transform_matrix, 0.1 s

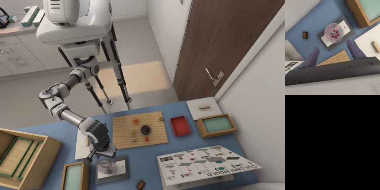R 860 107 216, 29 -12 -95, -37 -93 0, 80. Base. Camera 984 314 932, -55 3 -83, 15 99 -5
matrix: 0.881 -0.373 0.291 0.860 -0.354 -0.928 -0.117 0.107 0.314 0.000 -0.949 0.216; gripper: 0.080
base: 0.000 0.000 0.000

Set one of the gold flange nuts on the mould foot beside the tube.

matrix: 0.918 -0.224 0.328 0.828 -0.210 -0.975 -0.078 0.132 0.337 0.002 -0.941 0.204; gripper: 0.040
